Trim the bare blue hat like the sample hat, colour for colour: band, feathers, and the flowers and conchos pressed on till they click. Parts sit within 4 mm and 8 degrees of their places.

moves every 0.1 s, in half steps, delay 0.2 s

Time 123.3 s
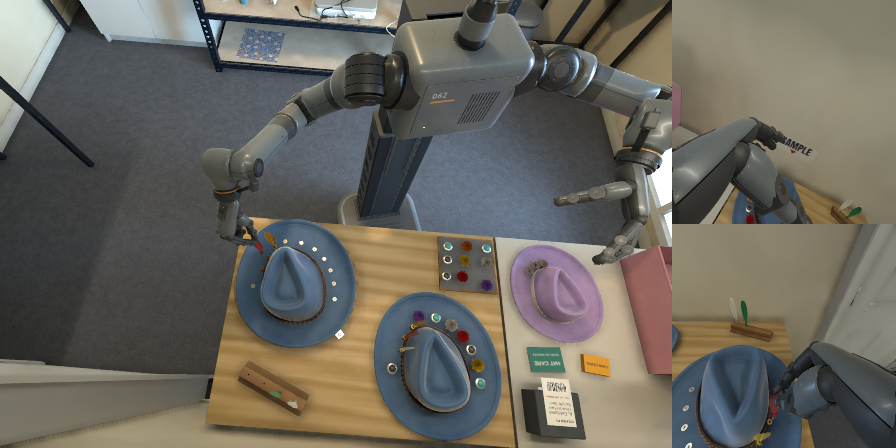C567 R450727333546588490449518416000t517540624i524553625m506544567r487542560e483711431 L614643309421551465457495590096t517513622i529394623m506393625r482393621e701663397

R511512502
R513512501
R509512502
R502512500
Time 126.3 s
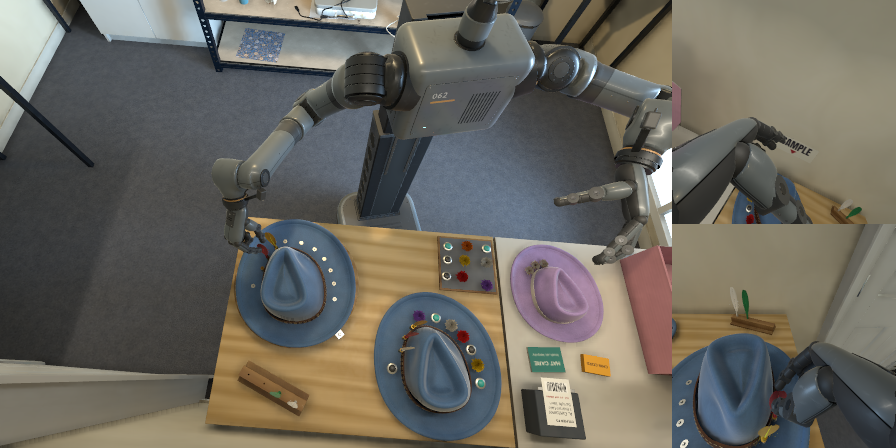C567 R452736333546588491449518416002t517533624i525560625m506544575r487540566e488713433 L614643309421551466457495590096t517513622i529394623m506393625r482393621e701663397

R482438483502502500500
R491452459502506500500t500498500i500502500
R508480425500510500500
R520500404500514502500t500498500
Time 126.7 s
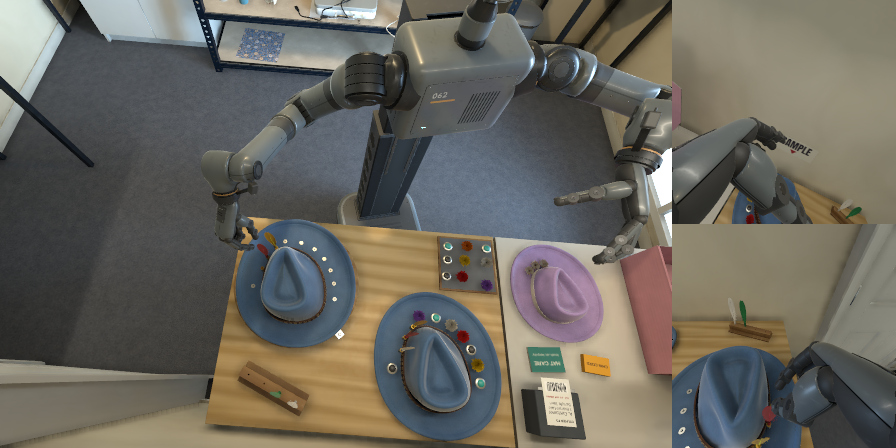C567 R449725331546588490448518417002t517533624i525560625m506544575r487540566e482711430 L614643310421551465457495590096t517513622i529394623m506393625r482393621e701663397

R525506398500516502500
R525508400498514500500
R525508400498514500500
R524508401498514502500
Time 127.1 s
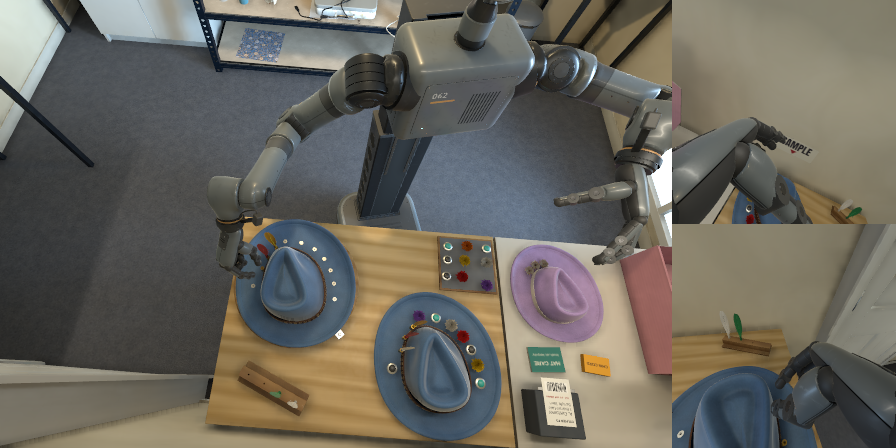C567 R454725307545588486439519423006t517531624i525562625m506544575r487540566e477712412 L614643309421551465457495590096t517513622i529394623m506393625r482393621e701663397

R524508401498516502500
R525508400498516500500
R525508400500514500500
R525508398500514500500
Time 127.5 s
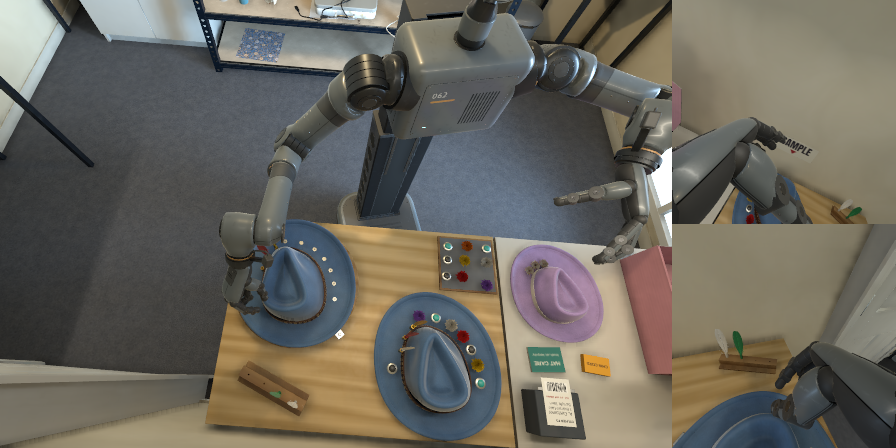C567 R460727285543588481430518431006t517531624i525562625m506544575r487540566e477713394 L614643309421551465457495590096t517513622i529394623m506393625r482393621e701663397

R525508398498516502500
R525510400498516502500
R525510400498514500500
R526508402498514500500
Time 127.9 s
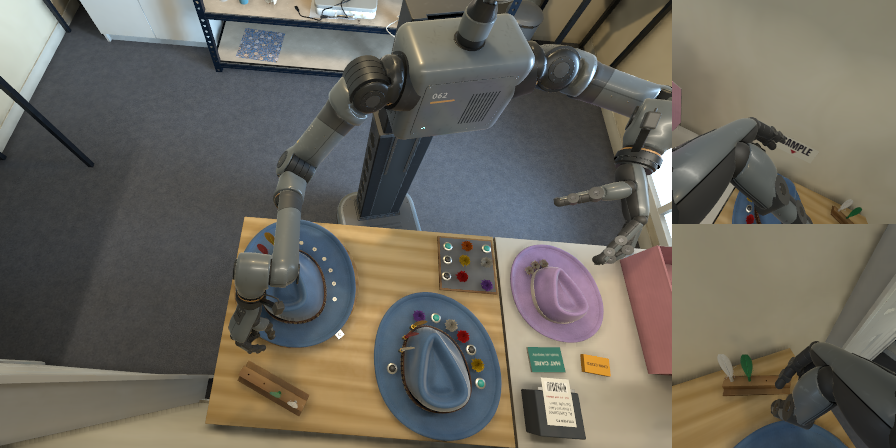C567 R465729263540589476423518439006t517531624i525562625m506544575r487540566e481710375 L614643309421551465457495590096t517513622i529394623m506393625r482393621e701663397

R525508407498514500500e530468420
R520508422498512500500
R513506446498508502500
R510504469500504500500
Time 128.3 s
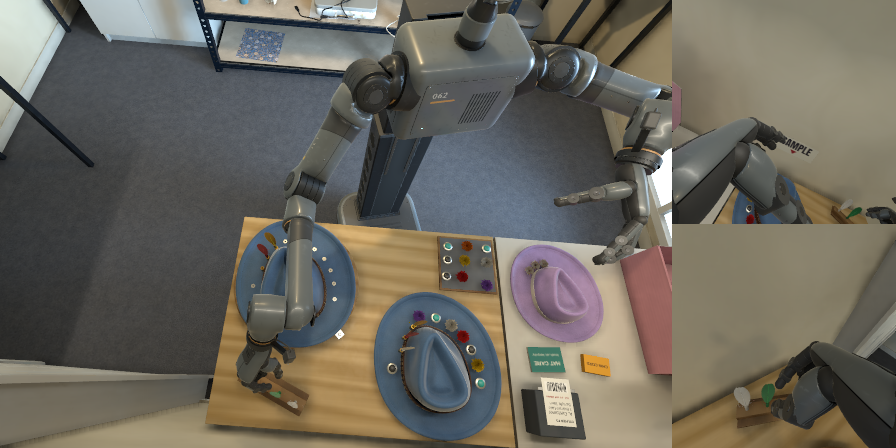C567 R470730243537589472418518446006t517531624i525562625m506544575r487540566e487703357 L614643309421551465457495590096t517513622i529394623m506393625r482393621e701663397

R506502489500502500500
hold
hold
hold
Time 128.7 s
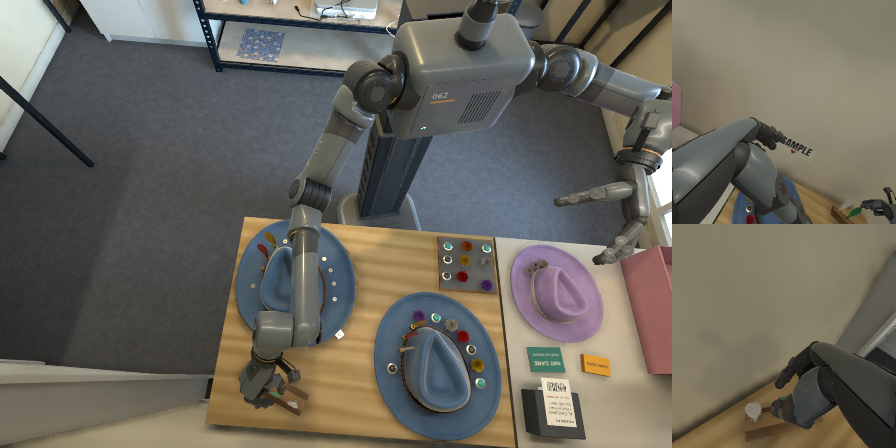C567 R471731239536589472416518448006t517531624i525562625m506544575r487540566e490701354 L614643309421551465457495590096t517513622i529394623m506393625r482393621e701663397

R510512492
R521522483498500498500
R524526480
R524526480
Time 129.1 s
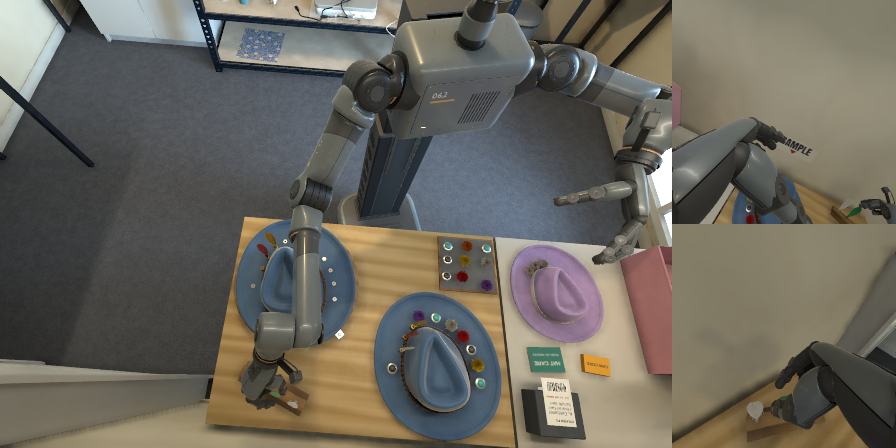C567 R473733237537588471416518448006t517531624i525562625m506544575r487540566e491702353 L614643309421551466457495590096t517513622i529394623m506393625r482393621e701663397

R521524485
R514520491
R511516494
R509514496
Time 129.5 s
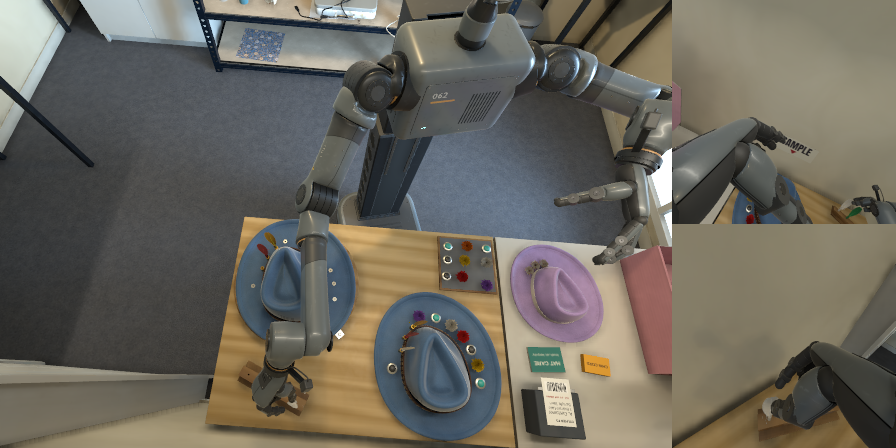C567 R478739234537588471417518448006t517531624i525562625m506544575r487540566e495701350 L614643309421551466457495590096t517513622i529394623m506393625r482393621e701663397

R506508499
hold
R500500500
Rt500504500i500496500
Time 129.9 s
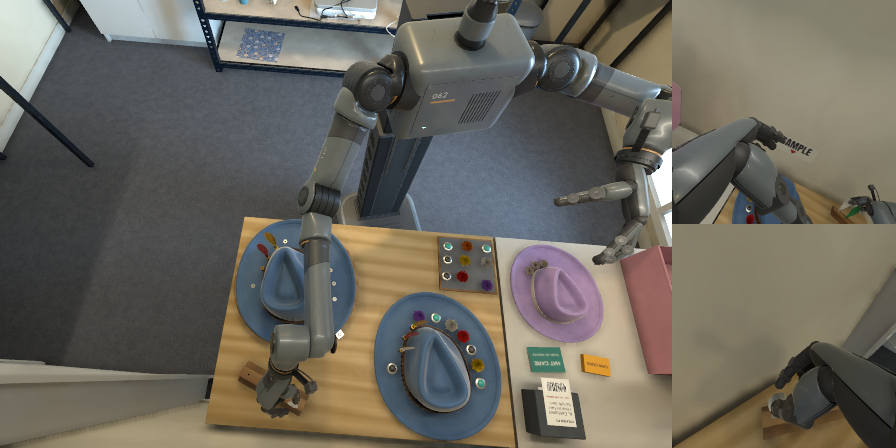C567 R479741233537588471417518448006t517531624i525562625m506544575r487540566e496702350 L614643309421551466457495590096t517513622i529394623m506393625r482393621e701663397

Rt500506500i499494500
Rt500506500
Rt500506500i499494500
Rt500505500i499494500
Rt500505500i499494500
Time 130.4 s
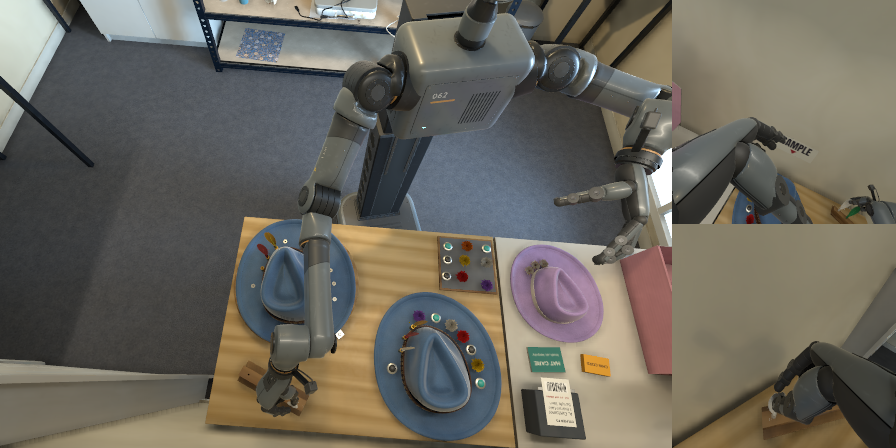C567 R479741233537588471417518448000t517537624i524556625m506544575r487540566e496702350 L614643309421551466457495590096t517513622i529394623m506393625r482393621e701663397

Rt501504499i500495498
Rt501507497i499492496m500500498r500500498
Rt501507497i499493497m500500497r500500497
Rt501507498i499492498
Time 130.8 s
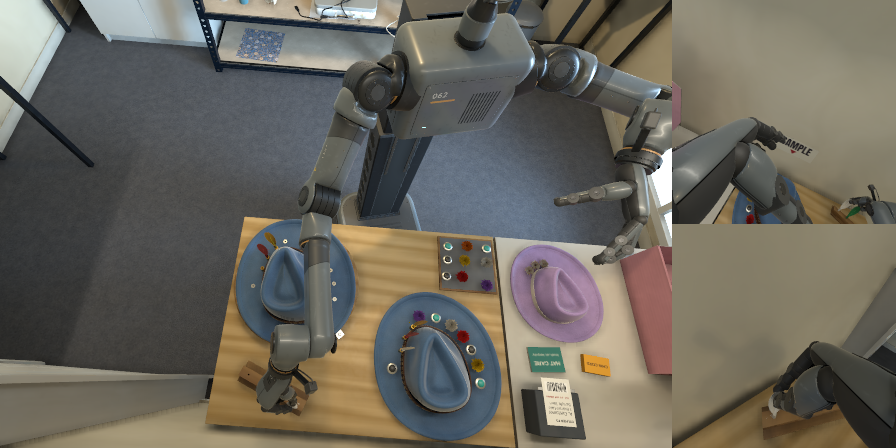C567 R479741233537588471417518448000t517540624i524552625m506544574r487540566e496702350 L614643309421551466457495590096t517513622i529394623m506393625r482393621e701663397

Rm500500497r500500497
R500496500m500500497r500500497
R500478500
R500458502i500494498m500500497r500500497
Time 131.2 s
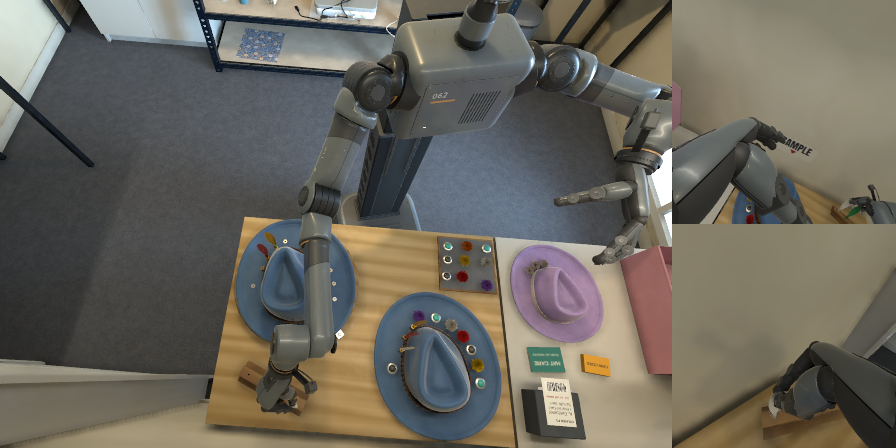C567 R479741233537588471416518448000t516540624i524551625m506544571r487540563e496702350 L614643309421551466457495590096t517513622i529394623m506393625r482393621e701663397

R499448506
R497448515m500500497r500501498
R489464543
R476482571
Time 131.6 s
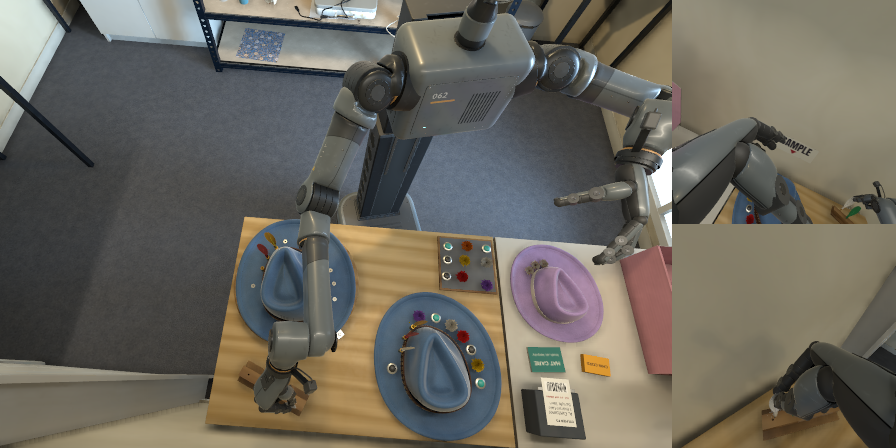C567 R479732234537588471416517448000t516539624i524551625m506544568r487540560e494701350 L614643309421551466457495590096t517513622i529394623m506393625r482393621e701663397

R459494583t502508498m500501499r500501499e458532570
R443498584500498500500
R431500580502496500500
R426500573502494500500
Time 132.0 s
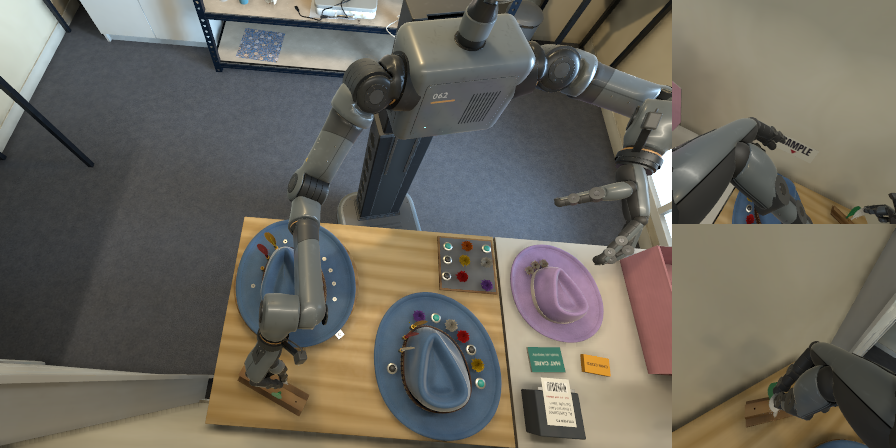C567 R470728251536588470416517448000t516539624i524551625m506544565r487542558e486708365 L614643309421551466457495590096t517513622i529394623m506393625r482393621e701663397

R423500570500494500500
R423502568500494500500
R423500570500494500500
R426500573502494500500
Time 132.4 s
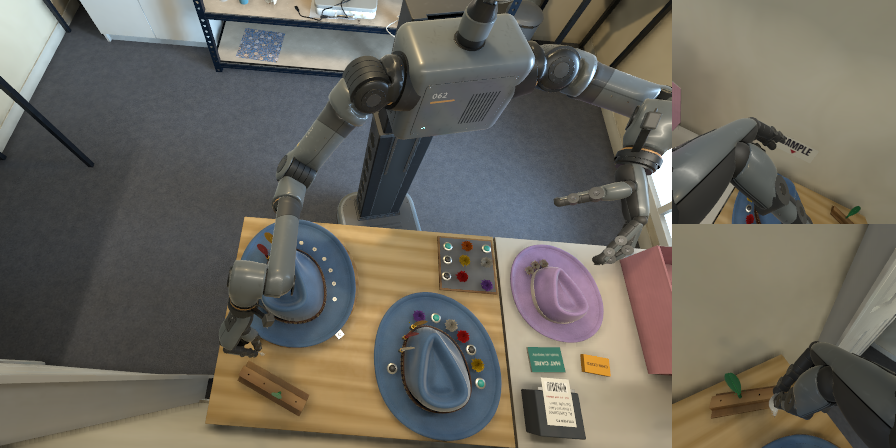C567 R456728265537588472418517445000t516539624i524551625m506545565r487542558e480709375 L614643309421551466457495590096t517513622i529394623m506393625r482393621e701663397

R433500580502490500500
R443500584500486500500
R458500591500482500500
R474500598502476500500
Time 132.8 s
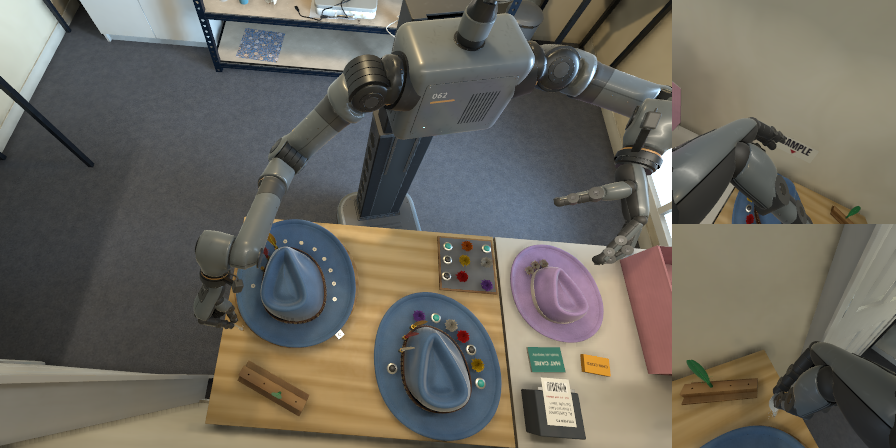C567 R439728284540588475423517438000t516539624i524551625m506545565r487542558e473709391 L614643309421551466457495590096t517513622i529394623m506393625r482393621e701663397

R487500601502472500500
R499500600500472500500
R511502598500472498500
R520500592502474498500
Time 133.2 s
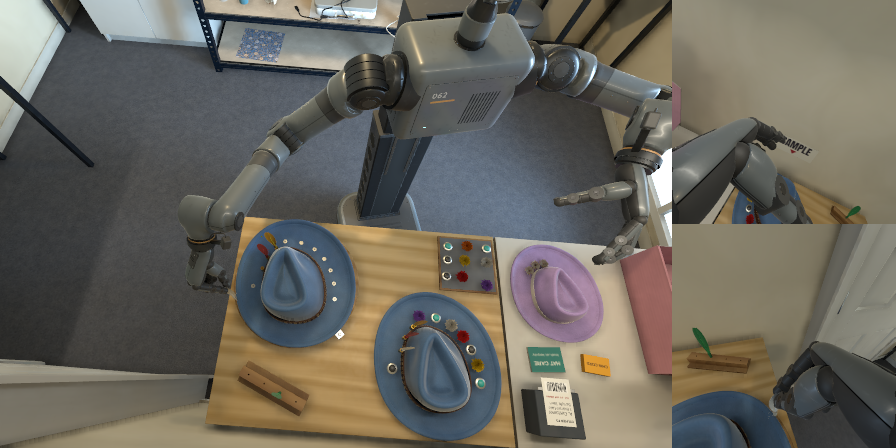C567 R435728303543589482434517426000t516539624i524551625m506545565r487542558e472709403 L614643309421551466457495590096t517513622i529394623m506393625r482393621e701663397

R534500570502480500500
R545500548502488500500
R545500529502494498500
R538500516
